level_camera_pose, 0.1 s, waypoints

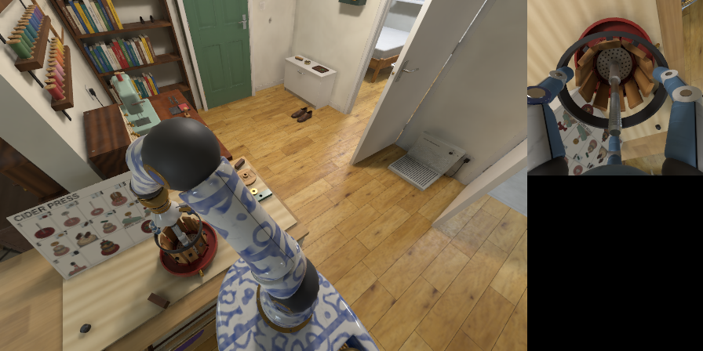R -307 655 318, -1 100 -1, -36 -1 -93, 122, tips 0 -72 146, 59 33 149, -59 32 148. Base. Camera 856, 0 75 66, 100 0 0
R423664329499600499464499407122t500500500i500500500m500500500 B500500500

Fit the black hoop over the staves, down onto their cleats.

R423669329497600497464496407142t500480493i517512493m483513493 B500499500
